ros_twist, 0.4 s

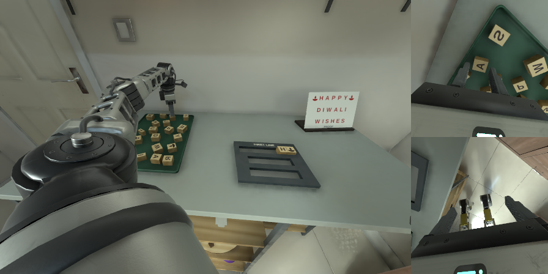R 386 -116 184, 0 0 -100, 0 -100 0, 110. L 365 714 54, 3 9 -100, -34 -94 -9, 44. Base. Head 52 37. Camera 93 68 395, 49 63 -61, 79 -62 0

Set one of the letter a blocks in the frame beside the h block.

right_twist: {linear: {x: 0.000, y: 0.000, z: 0.000}, angular: {x: 0.00, y: 0.00, z: 0.00}}
right_gripper: {position: 0.110}
left_twist: {linear: {x: -0.001, y: -0.001, z: -0.054}, angular: {x: 0.00, y: 0.00, z: 0.00}}
left_gripper: {position: 0.044}
cmd_vel: {linear: {x: 0.000, y: 0.000}, angular: {z: 0.000}}
head: {pan: 0.00, tilt: 0.00}
